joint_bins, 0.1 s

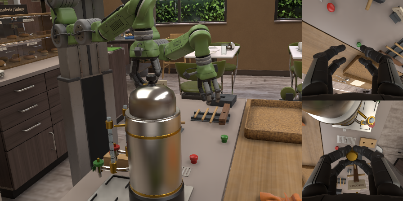R joints 0 1 83 28 120 148 -94, 553 -198 1080, 0 0 -100, -83 -55 0, 2, tips 19 -9 145, 18 8 145, -18 6 144, -18 -9 145. L joints -14 23 16 72 119 136 104, 590 116 959, 10 14 -98, -82 57 0, 34, tips 19 25 147, 18 -25 146, -18 -25 147, -18 25 147. Torso joints 811. Base. Camera 1271 -882 1331, -68 67 -29, 71 70 -5

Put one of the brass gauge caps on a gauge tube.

132 125 129 130 131 124 122 0 128 128 128 128 128 128 128 128 128 128 128 128 128 128 128 128 128 128 128 68 128 128 128 128 128 128 128 128 128 128 128 128 128 128 128 128
